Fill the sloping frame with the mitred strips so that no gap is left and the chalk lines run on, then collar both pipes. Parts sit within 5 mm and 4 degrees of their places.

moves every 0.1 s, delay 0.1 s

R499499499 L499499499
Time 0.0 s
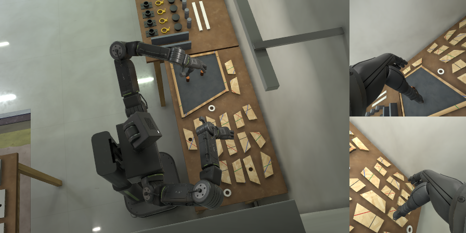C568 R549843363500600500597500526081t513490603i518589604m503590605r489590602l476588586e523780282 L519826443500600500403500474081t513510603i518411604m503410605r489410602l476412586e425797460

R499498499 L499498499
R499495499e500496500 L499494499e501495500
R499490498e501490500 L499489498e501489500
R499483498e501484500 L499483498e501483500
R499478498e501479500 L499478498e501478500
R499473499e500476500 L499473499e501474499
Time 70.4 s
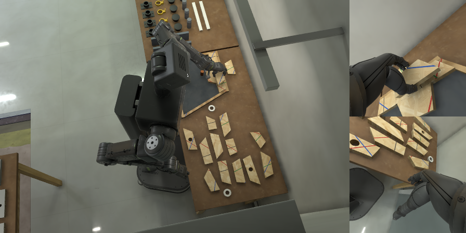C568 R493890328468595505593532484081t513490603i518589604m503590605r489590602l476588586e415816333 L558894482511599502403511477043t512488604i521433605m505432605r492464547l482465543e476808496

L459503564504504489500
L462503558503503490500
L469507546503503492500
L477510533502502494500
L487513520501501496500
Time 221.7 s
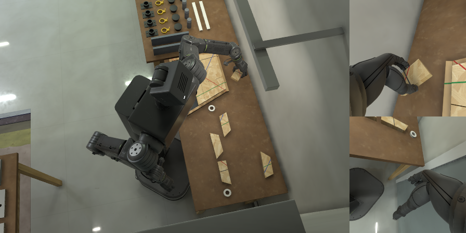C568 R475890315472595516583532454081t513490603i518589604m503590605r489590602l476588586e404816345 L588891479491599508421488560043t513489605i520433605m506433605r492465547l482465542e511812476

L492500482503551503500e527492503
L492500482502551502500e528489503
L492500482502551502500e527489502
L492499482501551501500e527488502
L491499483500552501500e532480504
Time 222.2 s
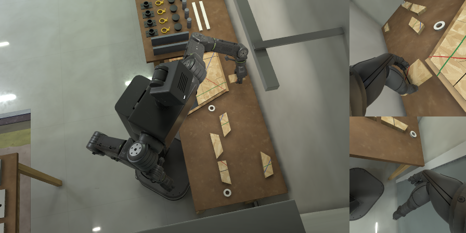C568 R475890315472595516583532454081t513490603i518589604m503590605r489590602l476588586e404816345 L586891471498599517484483597043t513489605i520433605m506433605r492465547l482465542e522809477

L491499483499551501500e536475504
L491499484498551502500e538473501
L491500484498551502500e539474498
L491499485498551503500e538479494
L491499486498550504500e535484491
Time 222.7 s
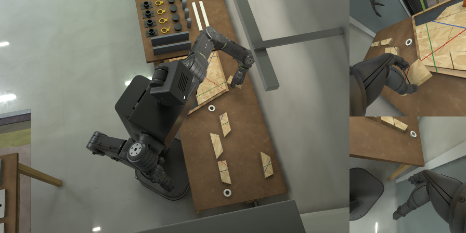C568 R476890315472595516583532454081t513490603i518589604m503590605r489590602l476588586e404816345 L582891463510599511564485576043t513489605i520433605m506433605r492465547l482465542e540798478

L492498486498550505500e531490489
L493498485498550506500t504464489r500499500e526495488
L493498485499549507500e524498487
L494499486499546507500e518501488
L494499487500542506500e518501488
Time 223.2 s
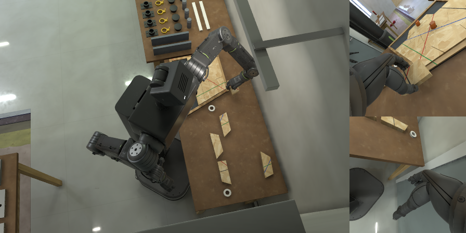C568 R476890315472595516583532454081t513490603i518589604m503590605r489590602l476588586e404816345 L579891456507600501598493518043t514489605i520433605m506433605r492464547l482465542e549795474

L495500488500534505500e515499490
L496499491501525503500e515496491
L497499494501515502500e510497494
L498499497501508501500e506498496
hold
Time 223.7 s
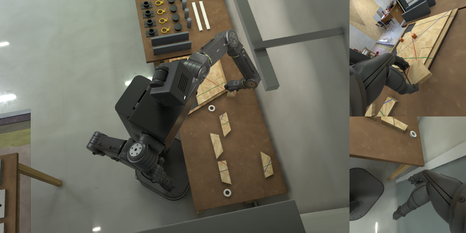C568 R476890315472595516583532454081t513490603i518589604m503590605r489590602l476588586e404816345 L578891452501600500595499469043t514489605i520433605m506434605r492464547l482465542e556794470

L499499499500501501500
hold
hold
hold
hold
hold
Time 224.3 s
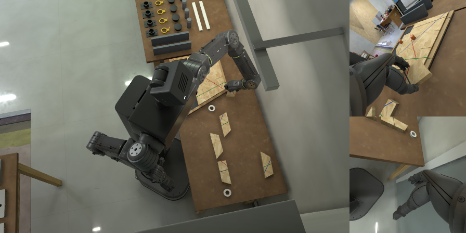C568 R476890315472595516583532454081t513490603i518589604m503590605r489590602l476588586e404816345 L577891452500600500594500467043t514489605i520433605m506434605r492464547l482465542e557794469

L498499499
hold
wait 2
B500500501
B497501508
B493502520
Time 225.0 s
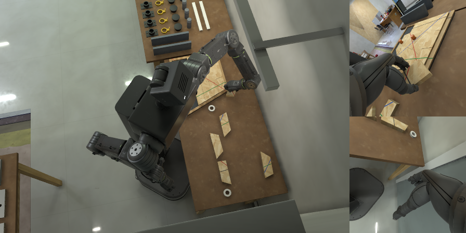C568 R476890315472595516583532454081t513490603i518589604m503590605r489590602l476588586e404816345 L577890452500600500595500467043t514489605i520433605m506434605r492464547l482465542e556794469

B488503535
B483503549
B479504561
B476505569
L498499500 B475505574
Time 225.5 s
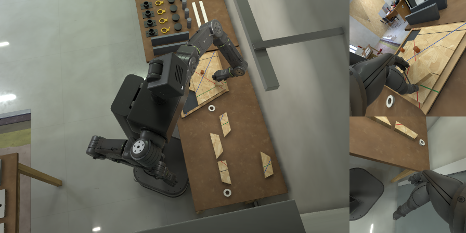C568 R479890321470595511589532468081t513490603i518589604m503590605r489590602l476588586e403815340 L557891473500600500599500483043t514489605i520433605m506434605r492464547l482465542e537794485

B474505576
B475505575
B476505569
B479504561
B483504551
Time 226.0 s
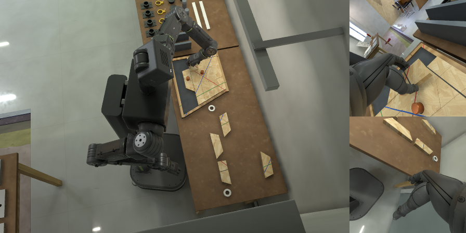C568 R481890333468595502594532492081t513490603i518589604m503590605r489590602l476588586e403816331 L516891500500600499600500510043t514489605i520433605m506434605r492464547l482465542e494794506

B487503538
B492502523
hold
hold
hold
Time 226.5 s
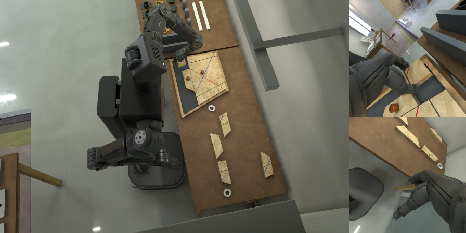C568 R481890338468595499595532501081t513490603i518589604m503590605r489590602l476588586e404816327 L500890507500600499598500519043t514489605i520433605m506434605r492464547l482465542e474794512

hold
hold
Lt502464489i497520496
hold
hold
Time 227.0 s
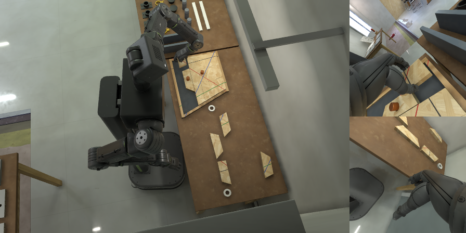C568 R482890337468595499595532501081t513490603i518589604m503590605r489590602l476588586e404816327 L500891507500600500598500519043t514489605i519433605m505434605r492464547l482465542e474794512

hold
L500502499501500498500
L500504499501500495500
L499508499501500492500
L499511499502501489500
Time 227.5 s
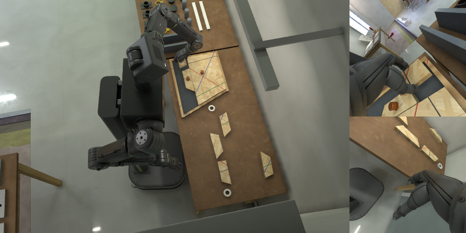C568 R482890337468595499595532501081t513490603i518589604m503590605r489590602l476588586e404816327 L501892507505600500598495519043t514489605i519433605m505434605r492464547l482465542e473793512

L499514499502501487500
L500514499502501486500t501464489i499520496
L499513499502500487500
L499511499502500489500
L499507499502500493500
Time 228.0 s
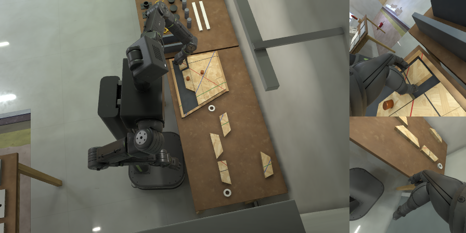C568 R482890337468595499595532501081t513490603i518589604m503590605r489590602l476588586e404816327 L501898507522598503596478518043t513489605i519433605m505434605r492464547l482465542e471792513

L500504499501500496500
hold
hold
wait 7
L499500500501501500500
hold
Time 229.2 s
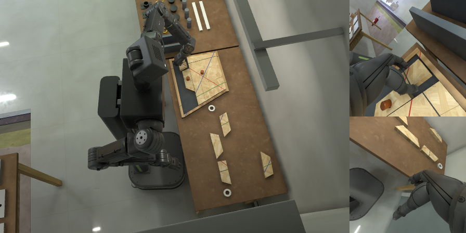C568 R482890337468595499595532501081t513490603i518589604m503590605r489590602l476588586e404816327 L501899507527596505595473518043t513489605i519433605m505434605r492464547l482465542e470791513

L499501499501501500500
L499503499
L499505499
L500506499
L500506499
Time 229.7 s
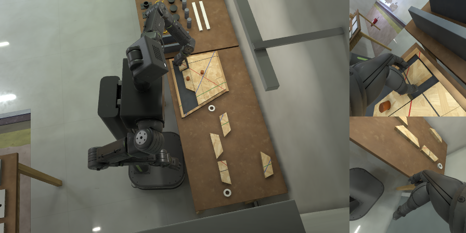C568 R482890337468595499595532501081t513490603i518589604m503590605r489590602l476588586e404816327 L501901507527596505595473516043t513489605i519433605m505434605r492464547l482465542e470793513

L500506499
L500506499
L500506499
L500506500
L502504500
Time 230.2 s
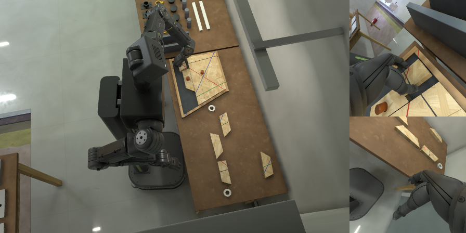C568 R482890337468595499595532501081t513490603i518589604m503590605r489590602l476588586e404816327 L501904507527596505595473516043t513489605i519433605m505434605r492464547l482465542e471795512

L504502500
L506500501
L507500501
L507500501
L506500501
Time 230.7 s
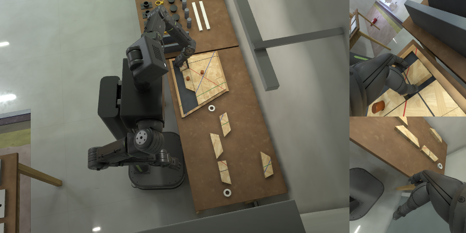C568 R482890337468595499595532501081t513490603i518589604m503590605r489590602l476588586e404816327 L503905508527596505595473516043t513489605i519433605m505434605r492464547l482465542e472797511

hold
hold
hold
L501499499t501470492i499516497m500516495
L502500499t500488499i500506500m500506499
Lt500501500i500499500m500499500
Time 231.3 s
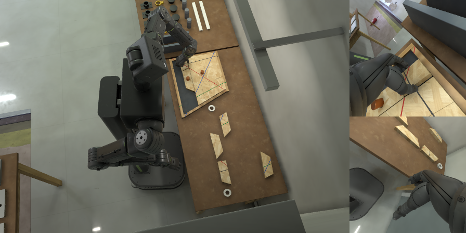C568 R482890337468595499595532501081t513490603i518589604m503590605r489590602l476588586e404816328 L504905508527596505595473516044t513490605i519433606m505434605r492464547l482465542e472798511

L502500499
L502499499t500501500i500498500m500498500
L502499500t500501500i500498500m500498500
Lt500505499i500495500m500495500r500500501l500500501
Lt500506499i500491499m500491500r500501504l500501503
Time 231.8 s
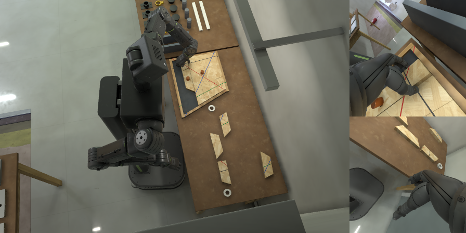C568 R482890337468595499595532501081t513490603i518589604m503590605r489590602l476588586e404816328 L505905508527596505595473516050t513492605i519430606m505430605r492464547l482465542e472798511

Lt500504500i500494500m500493500r500501503l501503503
Lt500501500i500498500m500498500r500502505l500501503
Li500502500m500502500r500500503
L500498499t500502500i501499500m500499500r499500503l500500502
L500490499t500502500r500500502
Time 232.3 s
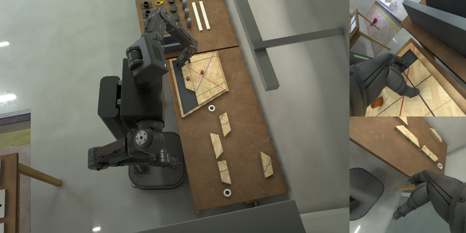C568 R482890337468595499595532501081t513490603i518589604m503590605r489590602l476588586e404816328 L505905508527596505595473516060t513497604i519425605m505425605r492465553l482466547e472798511

L500480499m500498500r500500502
L500470499l500500501
L500466499r500500501l500500501
L500470499l500500501
L499478499r500501501l500500501
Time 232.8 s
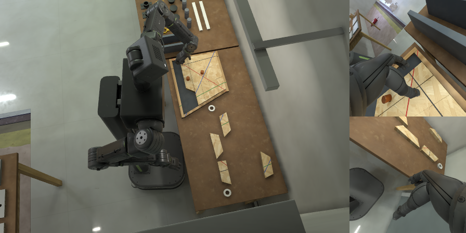C568 R482890337468595499595532501081t513490603i518589604m503590605r489590602l476588586e404816327 L505895509527596506595473516063t513498604i520423605m505423605r492466555l482467548e471791513

L500487499l501500501
hold
Ll501500501
Ll500500501
hold
B500500499
B502498492
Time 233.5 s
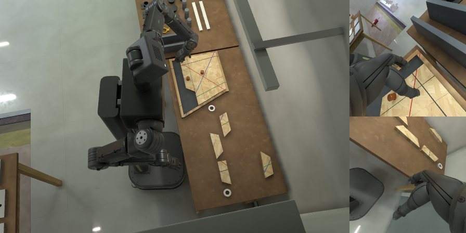C568 R482890337468595499595532501081t513490603i518589604m503590605r489590602l476588586e404816328 L505891508527596505595473516063t513498604i520423605m505423605r492466556l482467550e470786514

B505495480
B509490464
B513486450
L502499497 B516483439
B517482432
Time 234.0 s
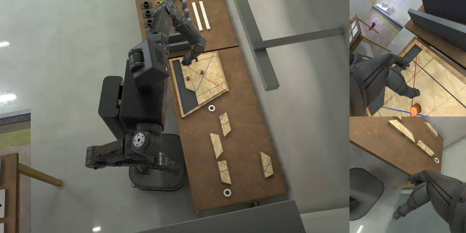C568 R480889331468595502594532492081t513490603i518589604m503590605r489590602l476588586e402816328 L519891499527596502596473507063t513498604i520423605m505423605r492466556l482467550e485786508

B518480426
B519479424
B518479425
B517481431
B515483438
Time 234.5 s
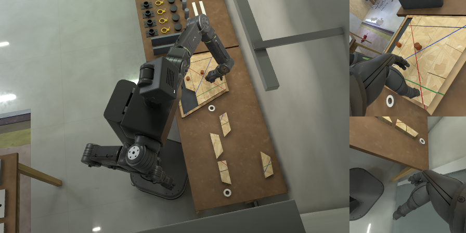C568 R474890314470595511589532468081t513490603i518589604m503590605r489590602l476588586e398816331 L556891466527596496595473482063t513498604i520423605m505423605r492466556l482467550e525786483

B513487449
B509490462
B506494477
hold
hold
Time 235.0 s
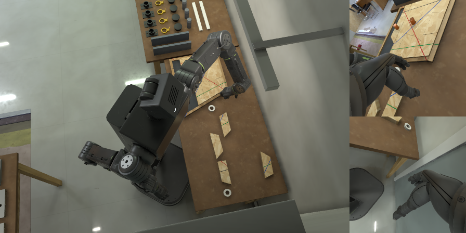C568 R467890304472595516582532454081t513490603i518589604m503590605r489590602l476588586e395816334 L574891440526596491590473466063t513498604i520423605m505423605r492466556l482467550e546786463

hold
hold
hold
hold
L502500493500495500500
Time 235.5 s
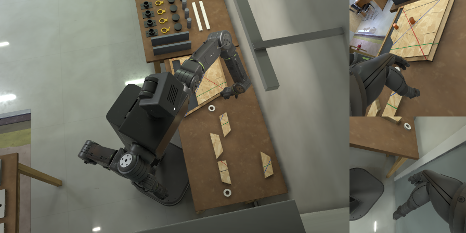C568 R467890304472595516582532453081t513490603i518589604m503590605r489590602l476588586e395816334 L573891440526596491590473466063t513498604i520423605m505423605r492466556l482467550e546786463

L505500487500488501500
L510501477500478502500
L514501468501469502500
L517502459501461503500
L520502454500457503500
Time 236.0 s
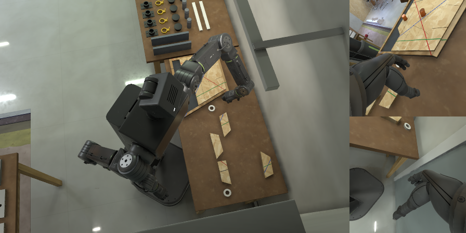C568 R467890304472595516582532453081t513490603i518589604m503590605r489590602l476588586e395816334 L576891434525597497596475487063t513498604i520423605m505423605r492466556l482467550e547790460

L521502452499454503500
L522502452498453503500
L522502451498453503500
L521502451498453503500
L521501452497453502500
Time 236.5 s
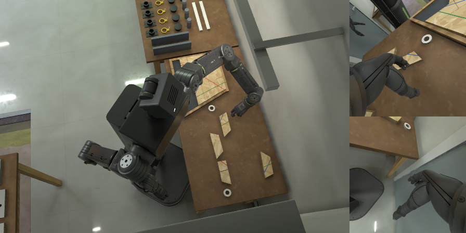C568 R467890304472595516582532454081t513490603i518589604m503590605r489590602l476588586e395816334 L586892414517598511583480551063t513498604i520423605m505423605r492466556l482467550e551802453

L522501452497453501500
L522502452496452501500
L521502453496452501500e504511487
L521502453496452500500
L521501453496453499500
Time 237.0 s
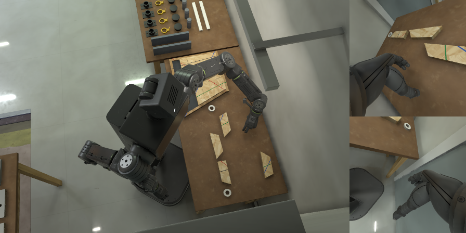C568 R467890304472595516582532453081t513490603i518589604m503590605r489590602l476588586e395816334 L595893393503599515529485594063t513498604i520423605m505423605r492466556l482467550e552810446

L521502452496453498500
L521502453496453498500
L521502453496453497500
L520502452496453497500
L520501451497453496500
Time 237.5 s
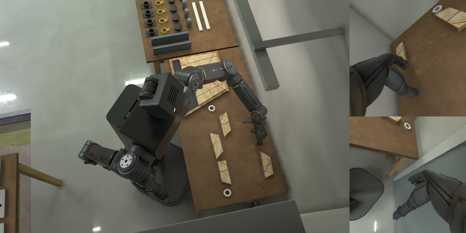C568 R467890304472595516582532453081t513490603i518589604m503590605r489590602l476588586e395816334 L605895373494599509459489591063t513498604i520423605m505423605r492466556l482467550e554815438

L521501452497453495500
L521501453498453495500
L520501454499453494500
L518501457500456495500
L517502461500460495500
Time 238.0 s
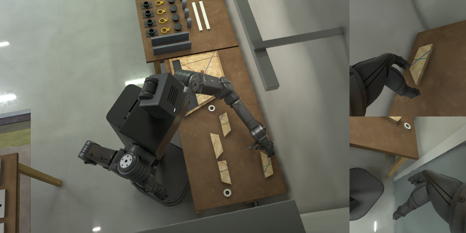C568 R467890304472595516582532453081t513490603i518589604m503590605r489590602l476588586e395816334 L615896352495600501410495543063t513498604i520423605m505423605r492466556l482467550e551829418

L514508468500468496500
L510514476501476496500
L505519486501485497500
L502518493501492498500
L500513498
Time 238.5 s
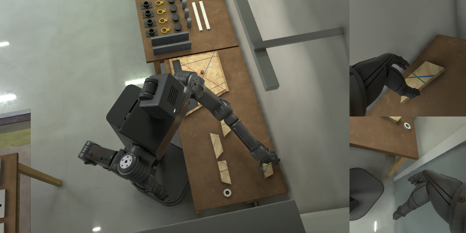C568 R467890303472595516582532454081t513490603i518589604m503590605r489590602l476588586e395816334 L621900339499600499400499498063t513498604i520423605m505423605r492466556l482467550e549833393

L499506500501499499500
hold
hold
hold
hold
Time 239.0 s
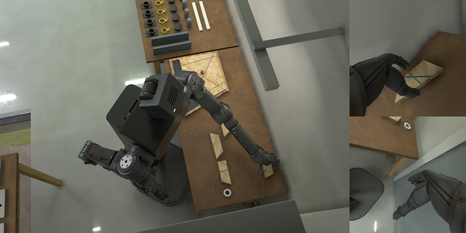C568 R467890304472595516582532454081t513490603i518589604m503590605r489590602l476588586e395816334 L621904338500600501400500495063t513498604i520423605m505423605r492466556l482467550e549832389

hold
L500499501
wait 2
L500506501499500500500t500494500i500504500m500505500
L500512501499499500500
L500514501t500494500i500505500m500505500
L500511501t500495500i500505500m500505500
L500507501t500495500i500505500m500505500
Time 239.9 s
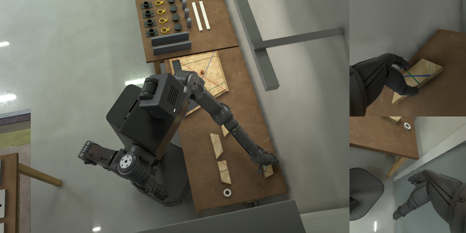C568 R467890304472595516582532454081t513490603i518589604m503590605r489590602l476588586e395816334 L621907339500600500400500494054t513493604i520427605m505427605r492466556l482467550e549832387

Lt500495500i500505500m500505500
Lt500500501i500505500m500502500
Lt500494500i499502500m500502500
Lt501480497i499508499m500508498r500500498l500500498
Lt503466491i498514498m500515496
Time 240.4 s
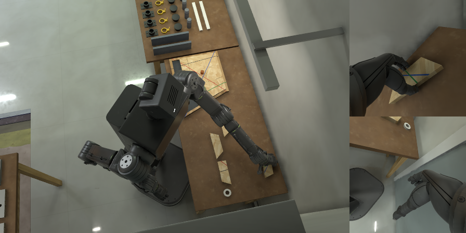C568 R467890304472595516582532454081t513490603i518589604m503590605r489590602l476588586e395816334 L622909339500600500400500494046t512490605i520432605m505432605r492466555l482467550e549831385

Lt503464489i499517497m500517495r500500497l501500498
Lt503464488i499519496m499519495l501500498
Li499520496r500500498
L499497500r500500498l500500498
L499487500i498519496r500500498l500500498
L499474500
L499463501r500500498l500500498
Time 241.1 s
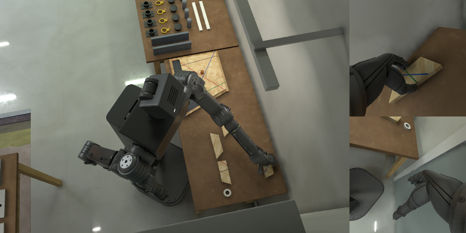C568 R467890304472595516582532454081t513490603i518589604m503590605r489590602l476588586e395816334 L622908339500600500400500494043t512488604i520432605m505432605r492467551l482467546e549832386

L499457501
L499462501e504500519
L499471500r500499498l500499499e505498513
L499483500
hold
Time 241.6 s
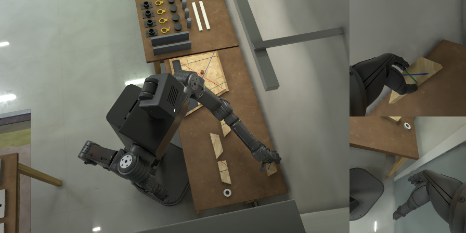C568 R467890304472595516582532454081t513490603i518589604m503590605r489590602l476588586e395816334 L622892339500600500400500494043t512488604i520432605m505432605r492467549l482467544e550833395

hold
Lr499499499l500499499
hold
B500500501
B497498508
B493494520
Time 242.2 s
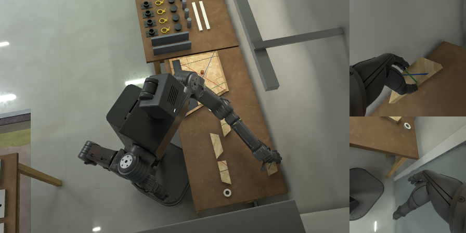C568 R467890304472595516583532454081t513490603i518589604m503590605r489590602l476588586e395816334 L621891339500600500400500493043t512488604i520432605m505432605r491465547l482465543e550832395

B488490536
B484486550
B481483561
B479480568
B477479573
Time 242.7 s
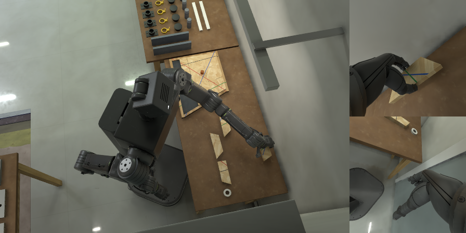C568 R467890303470595511589532468081t513490603i518589604m503590605r489590602l476588586e391815323 L613890363500600500403500477043t512488604i520432605m505432605r491465547l482465543e536833406

B476478576
B477479574
B479480569
B481483560
B485486550
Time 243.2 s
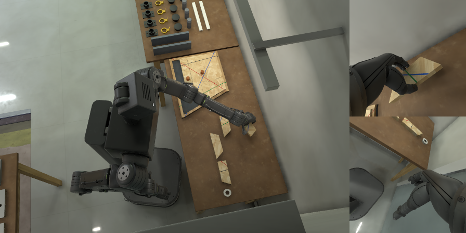C568 R467890301468595502594532494081t513490603i518589604m503590605r489590602l476588586e389816297 L591890400500600500413500451043t512488604i520432605m505432605r491465547l482465543e502832420

B489490536
B493494522
hold
hold
hold
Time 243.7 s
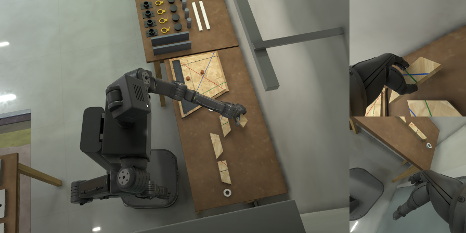C568 R467890300468595500595532501081t513490603i518589604m503590605r489590602l476588586e390816291 L583890408500600500417500445043t512488604i520432605m505432605r491465547l482465543e493832422

hold
hold
hold
L491499503501501499500
L483500508501503498500
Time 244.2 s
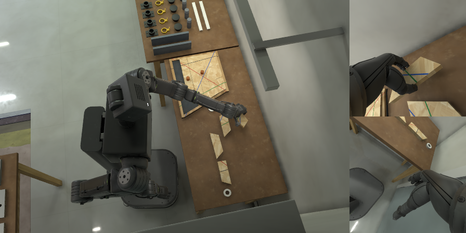C568 R468890301468595500595532501081t513490603i518589604m503590605r489590602l476588586e390816291 L583890408500600500416500445043t512488604i520432605m505432605r491465547l482465543e493833422

L469501516502505497500
L458502522502507496500
L447503528503508495500
L442503531503509494500
L438503532503510494500e440490550
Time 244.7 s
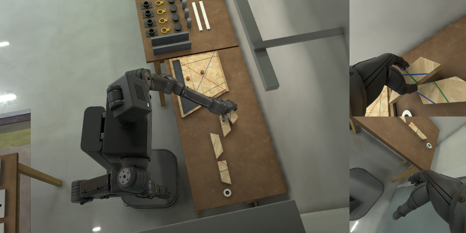C568 R467890301468595500595532501081t513490603i518589604m503590605r489590602l476588586e390816291 L566892418507600503412508454043t512488604i520432605m505432605r491465547l482465543e474836437

L437503532502510494500e440482550
L437504532502510494500e442476547
L438504533502510494500e443471542
L438504532503510493500e446467536
L439504532502510493500
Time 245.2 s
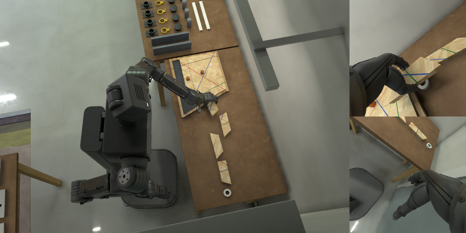C568 R467890301468595500595532501081t513490603i518589604m503590605r489590602l476588586e390816291 L541893431516599505407517466043t512488604i520432605m505432605r491465547l482465543e453829454

L442504529502510494500
L447504527501509495500
L457507522501507496500
L468511517501505497500
L480513510501503498500
